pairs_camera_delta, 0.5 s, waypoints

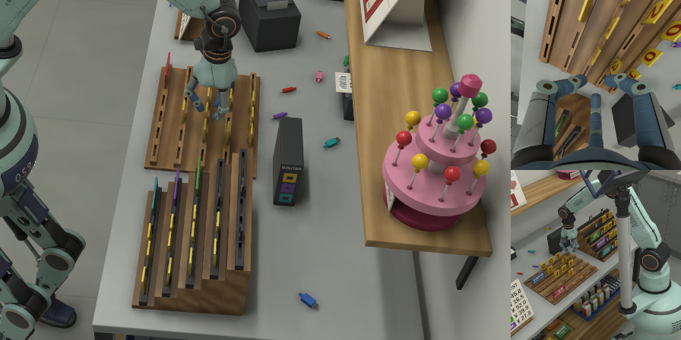R -98 -141 1711, -11 67 73, 99 10 6, 30, tips 0 -24 146, 19 12 146, -20 12 147. Base. Camera 2132, 11 -67 -73

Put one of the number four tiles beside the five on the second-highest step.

position x=-10 y=-27 z=+85 rotation rx=+0.4 ry=+0.1 rz=-0.7 grip=-1 index index_x=+0 index_y=+0 index_z=+0 middle middle_x=+0 middle_y=+0 middle_z=+0
